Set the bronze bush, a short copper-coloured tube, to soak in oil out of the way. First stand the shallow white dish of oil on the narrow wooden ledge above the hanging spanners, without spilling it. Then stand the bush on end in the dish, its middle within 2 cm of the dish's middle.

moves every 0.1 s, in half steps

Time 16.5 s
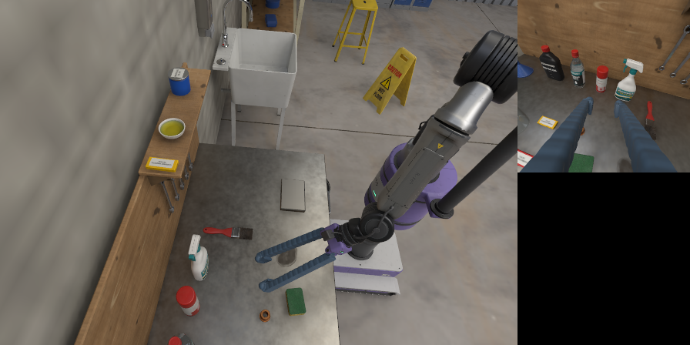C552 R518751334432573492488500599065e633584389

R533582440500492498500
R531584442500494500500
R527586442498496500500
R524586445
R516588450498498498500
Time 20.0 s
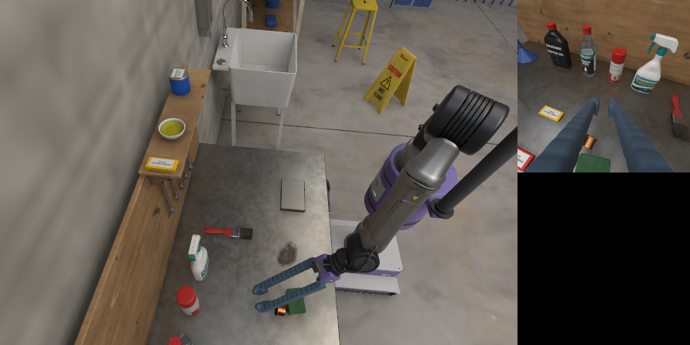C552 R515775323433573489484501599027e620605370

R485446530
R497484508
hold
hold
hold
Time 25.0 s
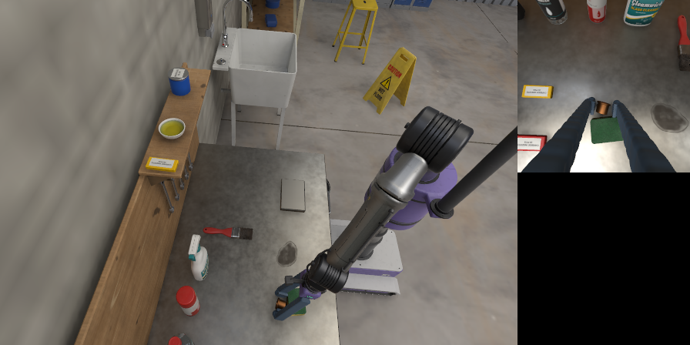C552 R537805323480598504518500598052e608618367

R502498500500500500500
hold
hold
hold
R500498500500500500475
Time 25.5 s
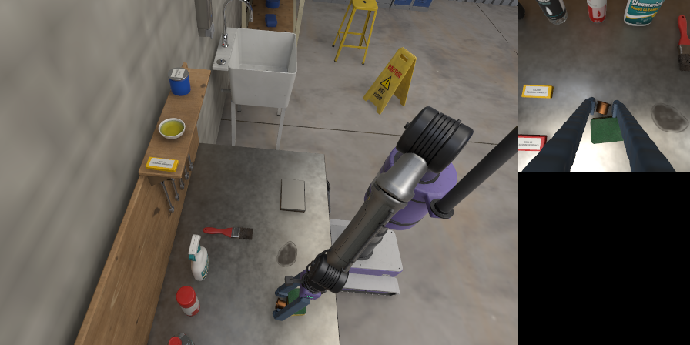C552 R538805323480598504518500598052e608618367

hold
hold
hold
R500494500
R498484500
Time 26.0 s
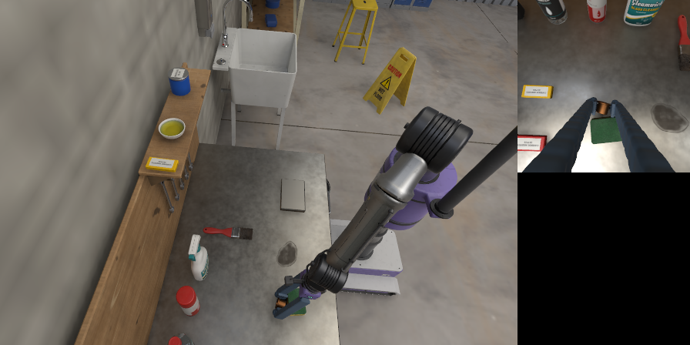C552 R537805323480598504518500598041e608618367

R494474501
R490464503495506495500
R487460508489512491500
R487466510484518486500
R489474507482520484500
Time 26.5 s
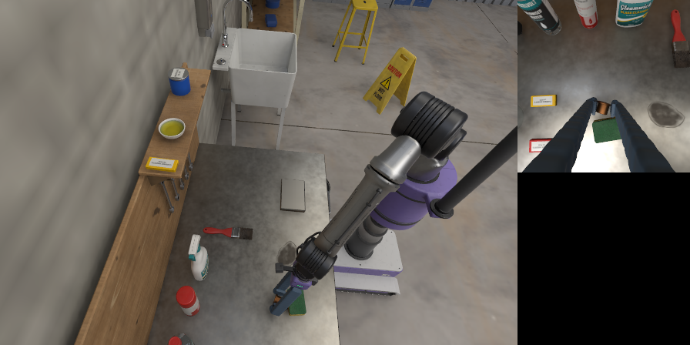C552 R534796324487599497528507596041e605613374

R489480505480520482500
R489484507480522482500
R491484507480522482500
R493488507480522484500
R491488505480522484500
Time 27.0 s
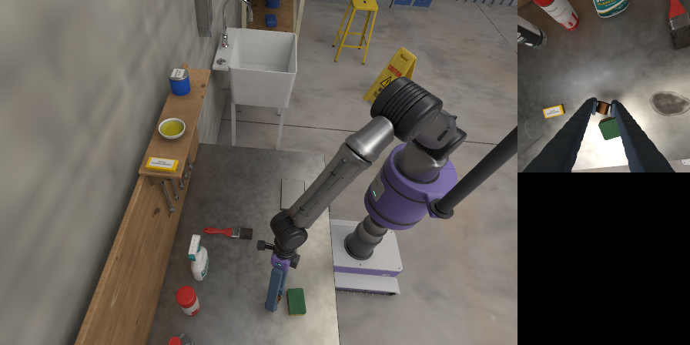C552 R531793326501598479549518585041e596613387

R491488507480522482500
R491490507480522482500
R491490507480522482500
R491490507480522482500
R491492507480522482500
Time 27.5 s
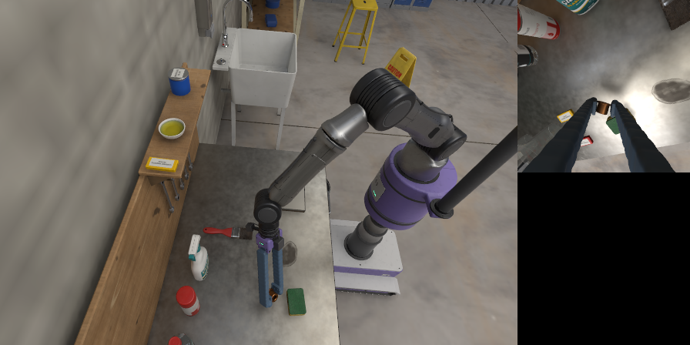C552 R528791327510591460569523568041e586616399

R491496507480522482500
R491496507480522484500
R491494507480522484500
R493496507480522482500
R493500507480522482500
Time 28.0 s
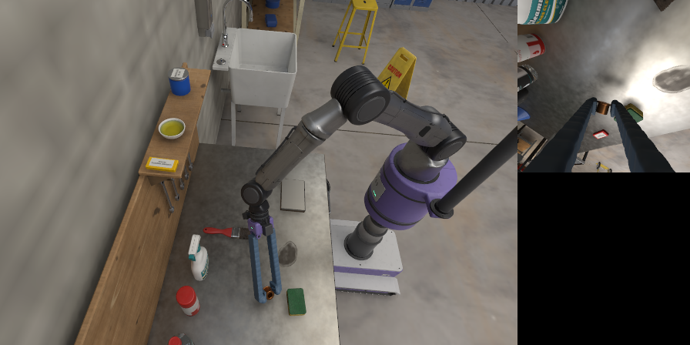C552 R525791329514579440585521548041e576623411

R491500507480522482500
R493500507480522482500
R491502507480522484500
R491506507480522484500
R493506507480522482500
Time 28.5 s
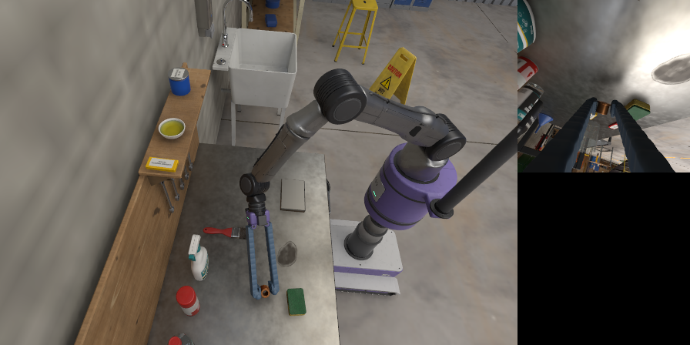C552 R522793330511564424596513525041e567632422

R495510507480522482500
R495512505480522484500
R495518505480520484500
R495524505482518484500
R495528505489514491500
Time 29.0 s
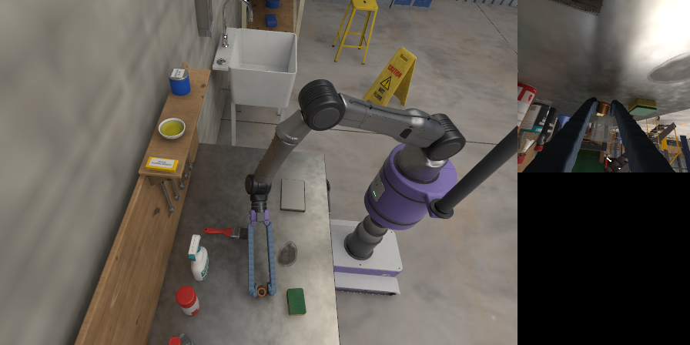C552 R519799332504548412600501505041e559648430

R498526502496506497500
R502514502
hold
hold
hold
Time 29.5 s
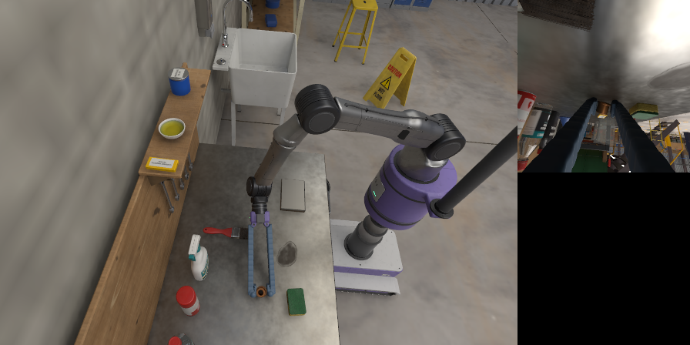C552 R519802332503547412600500503041e557653431

R502496500
R502500500
R502502500
R502496500
hold
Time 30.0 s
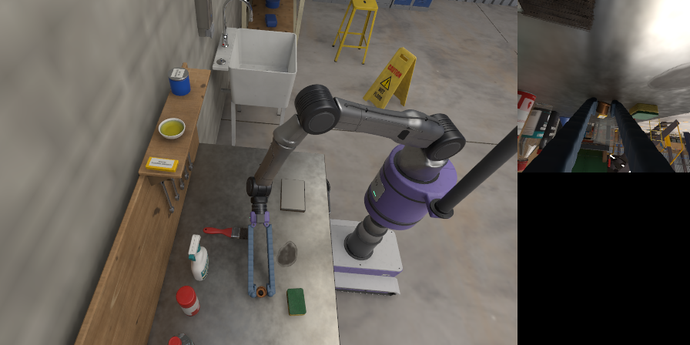C552 R519803332503547412600500503041e557653430

hold
hold
hold
hold
R502496500500500500519
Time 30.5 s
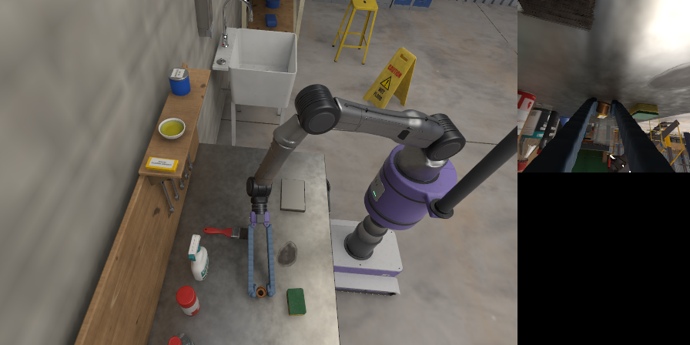C552 R519803332503547412600500503041e557653430

hold
hold
hold
hold
hold
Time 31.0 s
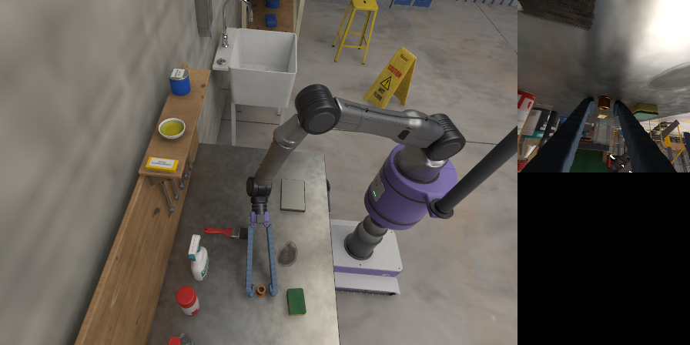C552 R519803332503547412600500503060e557653430

hold
R502488500
R502474500
R502460500502500502503
R504452500504498502504
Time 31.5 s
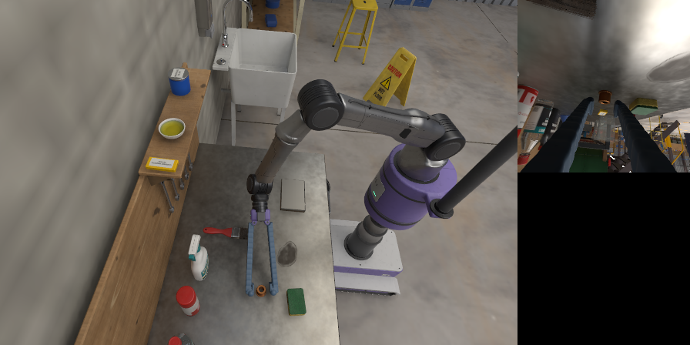C552 R519797332503548412600501503064e558648430

R506458499511494505500
R504472500519488510500
R504480500526484513500
R502482500528484515500
R502484502528482515500
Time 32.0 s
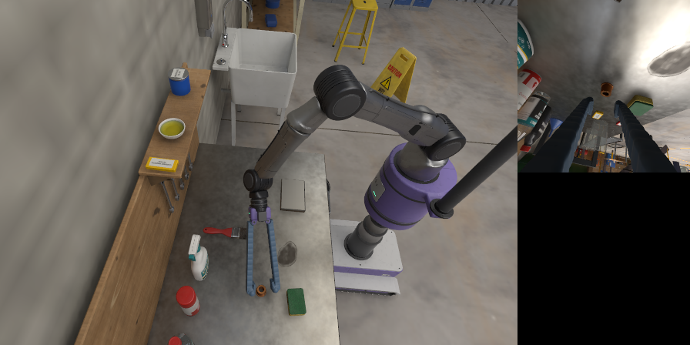C552 R520790332507565424598509516064e567631424

R502486502528482515500
R502488500528482515500
R504490500528482515500
R504490500526482517500
R504490500526482517500
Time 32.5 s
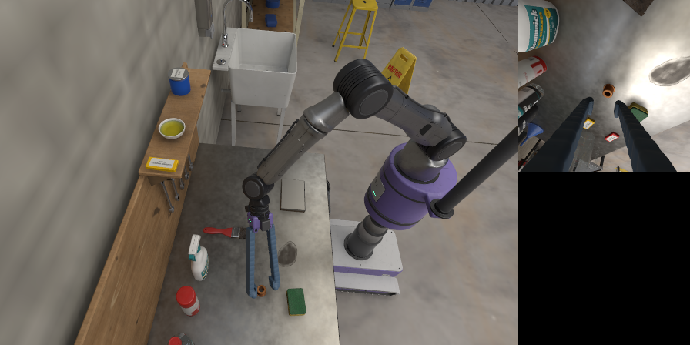C552 R521789332507583444592516536064e578619414

R504492502526482517500
R502492500524482517500
R502494500524482517500
R502494500524480517500
R504494498524480517500
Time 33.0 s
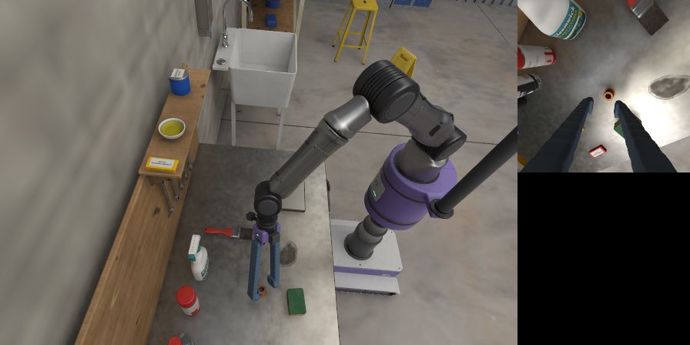C552 R521788332502594465580519556064e588612403

R504496500524482519500
R502496502522482519500
R504494500522480519500
R504496500522480519500
R504498500523480521500
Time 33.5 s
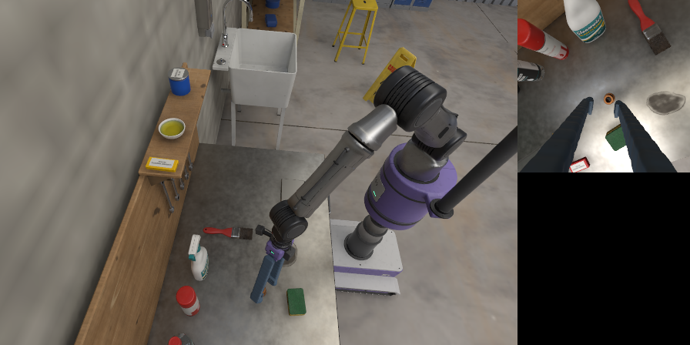C552 R521788333489598485565519574064e597608391

R504498500521480522500
R502496500521482522500
R500496500521482522500
R502498500521482522500
R504500502519482522500
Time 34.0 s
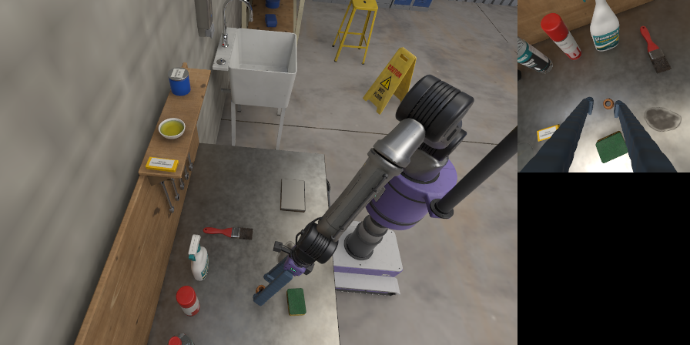C552 R521788333471596499546515587064e607607381

R502500500517484520500
R502498500517484520500
R502500502519484522500
R502500500517486522500
R500502500517486522500
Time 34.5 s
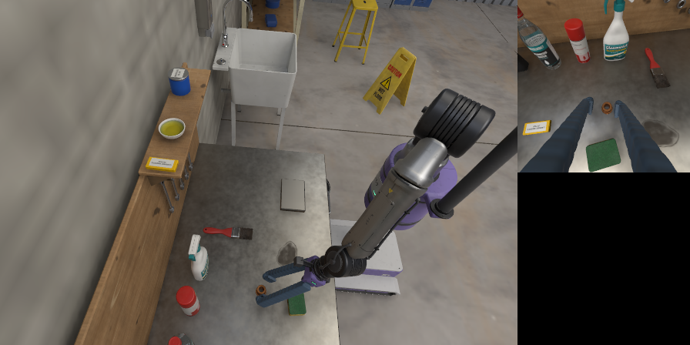C552 R522789333452588508531508595064e615608371

R500502502517484524500
R500506500517484526500
R502506498517486526500
R500502498510490517500
hold
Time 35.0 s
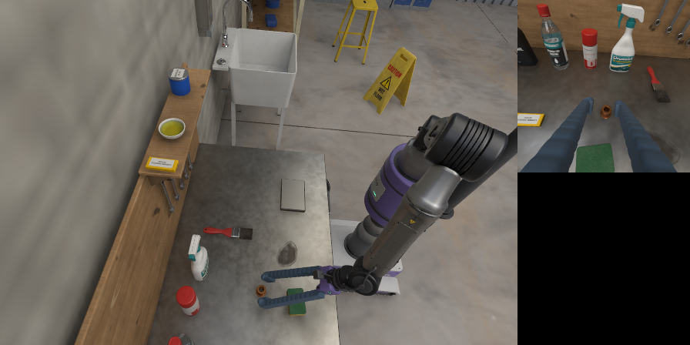C552 R522790333436576512518500598064e620614360

hold
R500498500
hold
hold
hold
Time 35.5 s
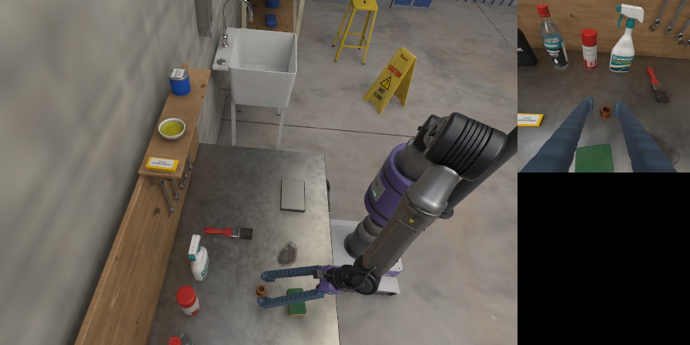C552 R521790333436576511518500598064e620614359

R500498500
hold
hold
hold
R499506506
R493518511500500502495
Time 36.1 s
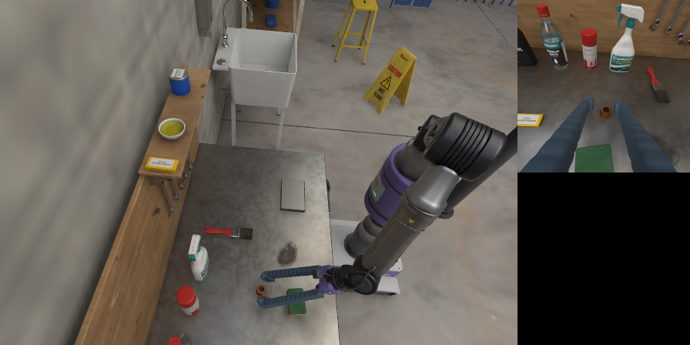C552 R521791333436576512518500598064e619615359

R486532514
R482540514500500500492
R481536512
R485528508
R494514503
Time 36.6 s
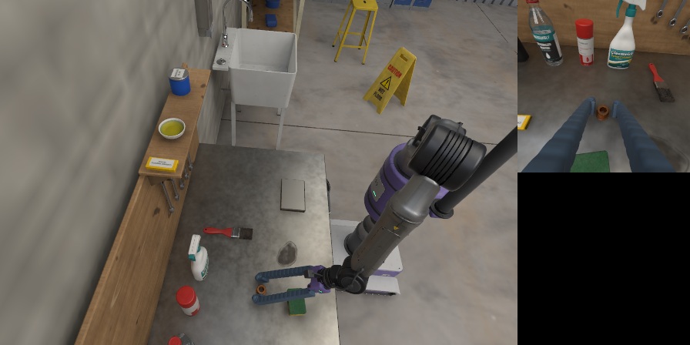C552 R516801337436576512518500598052e613622358

R500502500
hold
hold
hold
hold
R500496500500500500473
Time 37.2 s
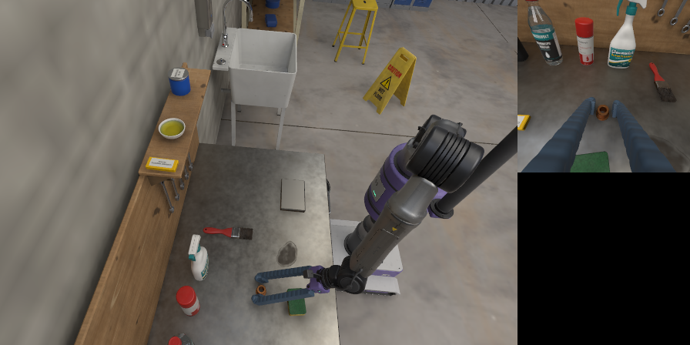C552 R516802337435575512518500598052e613623358

hold
hold
hold
R502488502
R500474504
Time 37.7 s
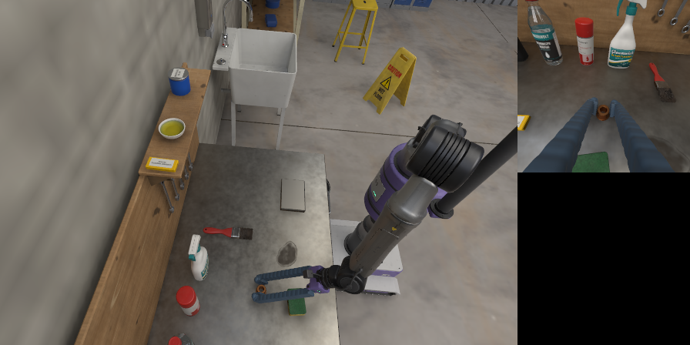C552 R516801337436576512518500598036e613623358

R497448510
R494422519
R489406529
R482398534
R478398539
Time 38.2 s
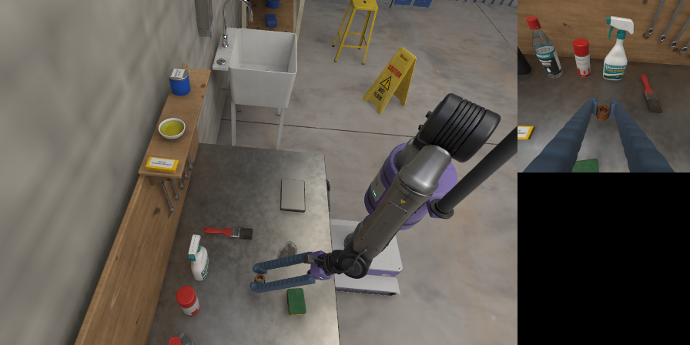C552 R513781342436576511517501598036e617607370

R477398543
R475398543
R473398546502502502500
R473400546
R471402546
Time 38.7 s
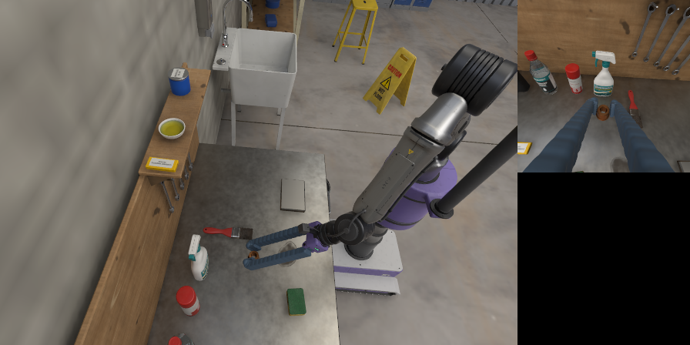C552 R506754355436576511518500598036e624589388

R470402548
R470404550
R470404550
R468404550
R466404550
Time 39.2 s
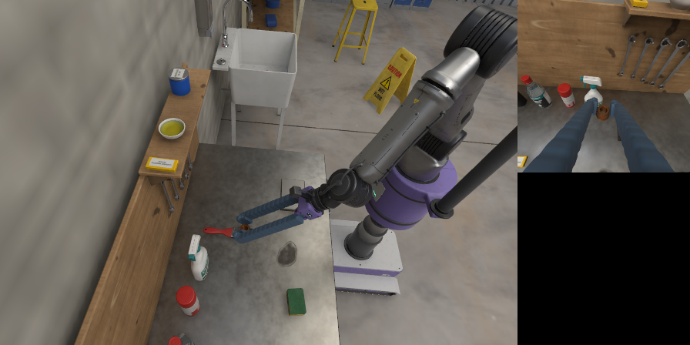C552 R498728369436576511518500598036e631578406

R464406553
R464406553
R464408553502502502500
R462408555
R460410555
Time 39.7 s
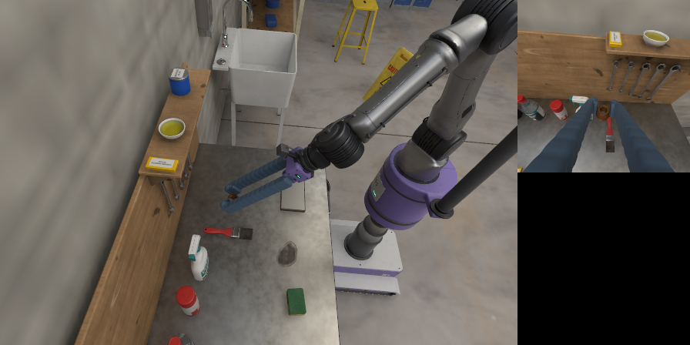C552 R487704383437577512519500598036e636572418

R461408557500502504500
R459410557
R456412556
R455414558
R453418560
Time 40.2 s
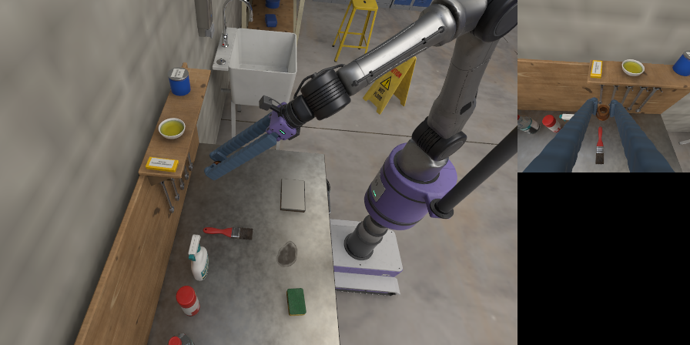C552 R476680399437576512519500598036e638569427

R451420562
R445424563
R439428562
R435438562
R429450563
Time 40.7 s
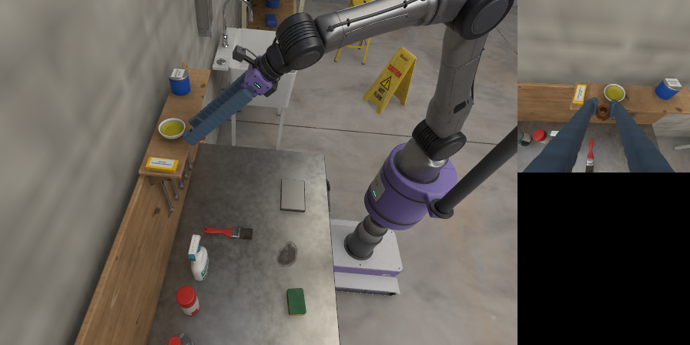C552 R460661416437577512519500598036e630572433

R424470557
R425492547
R436508536
R452516522
R473512511
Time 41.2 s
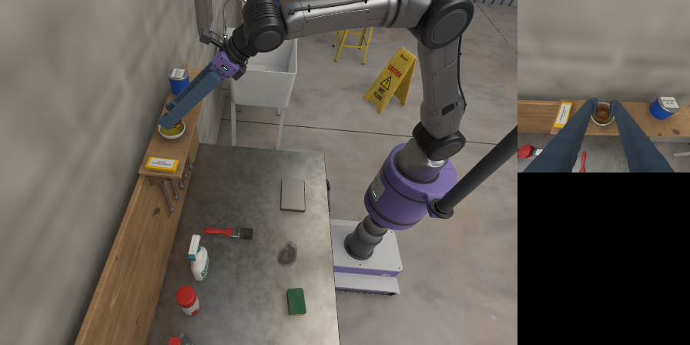C552 R441661428437576512519500598036e614580435

R490502503
hold
R506494499
hold
R504498500
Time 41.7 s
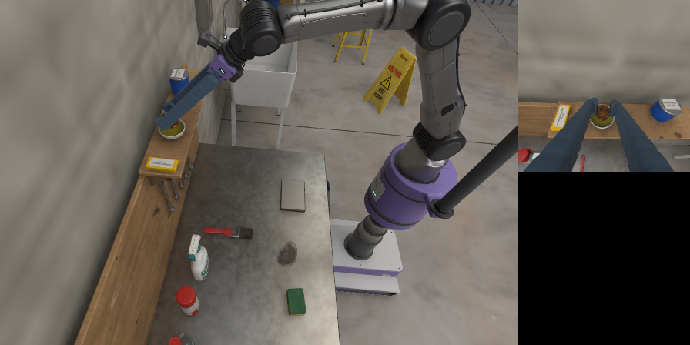C552 R439662429436575513519500598036e614580435

R506502499
R506504497
R506506497
R504506500
R502506502
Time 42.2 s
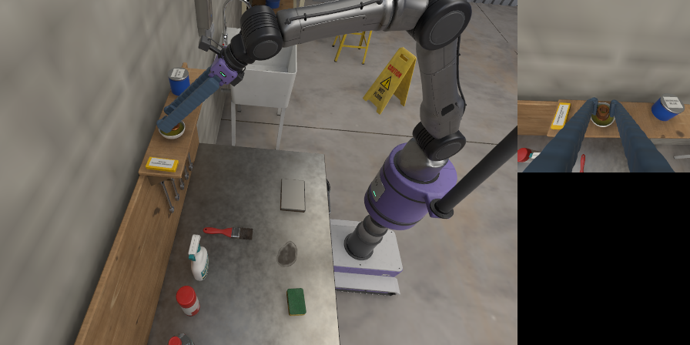C552 R440664428436575513519500598036e614580435

R504506502
R504508500
R504506500
R502506500
R502506500
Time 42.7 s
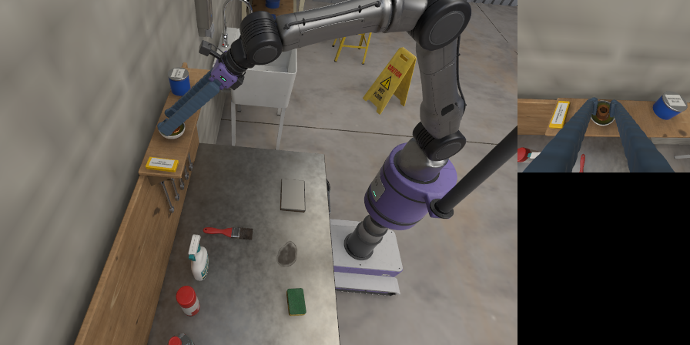C552 R440668428436575513519500598036e614580435

R504504500
R504502500
R502494500
R502494500
hold
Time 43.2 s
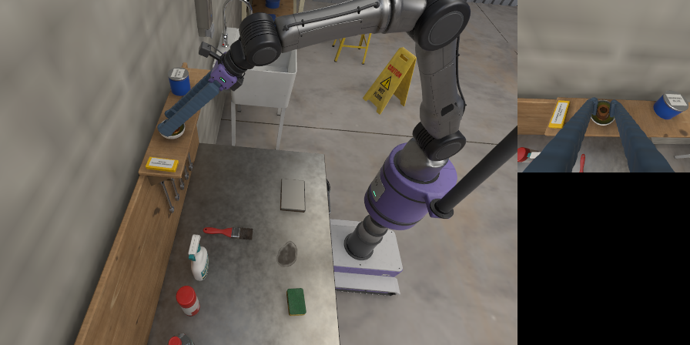C552 R440668428436576513519500598036e614580435

hold
hold
hold
R504496500500500500510
R504496500500500500508
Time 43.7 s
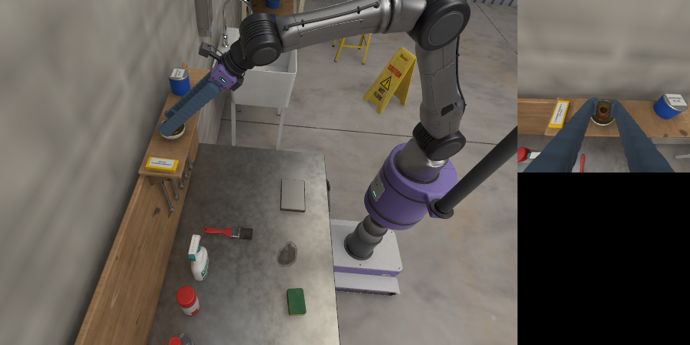C552 R440668428436576513519500598037e614580435

hold
hold
R502492500
R504476500
R516454498500500500520
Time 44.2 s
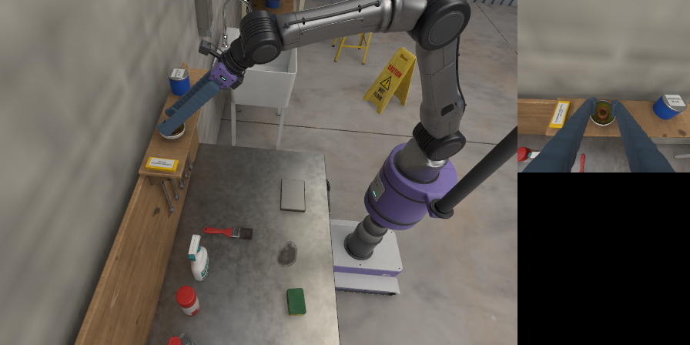C552 R440666428436576513519500598045e614580435

R536432494
R559428491500500500540
R579438486500500500531
R593454483500500500525
R596464480
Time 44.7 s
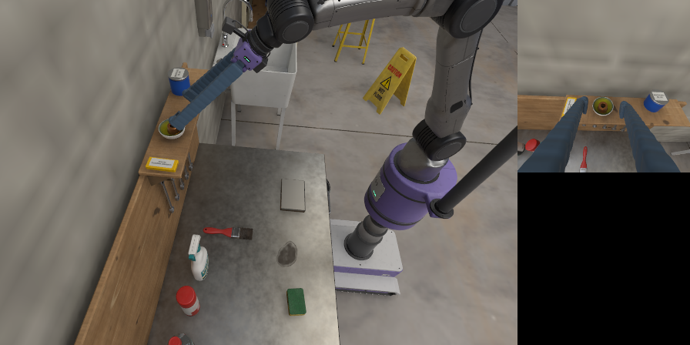C552 R457651425435575512519500598107e631571436

R589474483
R567484490
R541492493
R516496496
hold
